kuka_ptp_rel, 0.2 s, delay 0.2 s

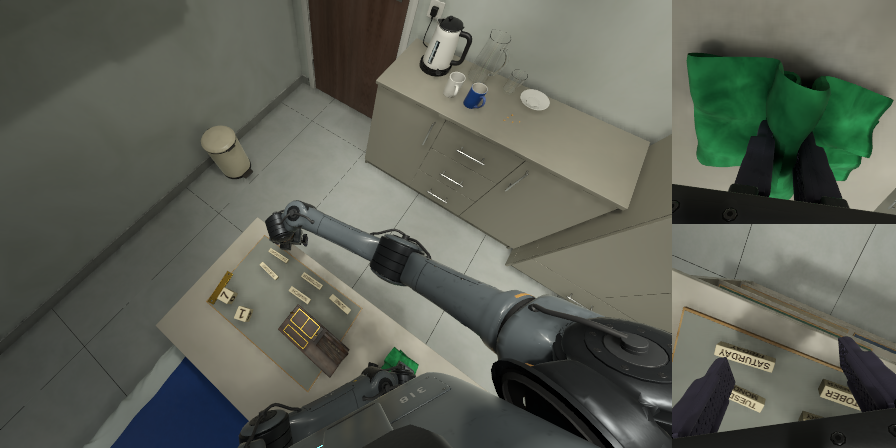R joints 38 -6 -47 44 -47 -64 -65, 517 20 138, 10 -3 -99, -46 -89 -2, 94. L joints 3 -3 -99 67 -22 -61 -29, -50 -137 26, -15 -10 -98, 53 -85 0, 21. Torso joints 662. Base. Camera 211 -23 989, 33 -15 -93, -41 -91 0

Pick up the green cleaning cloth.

L: PTP_REL {A1 0.01, A2 0.25, A3 0.35, A4 0.97, A5 -0.54, A6 -0.74, A7 0.04}
L: GRIP(10.6)
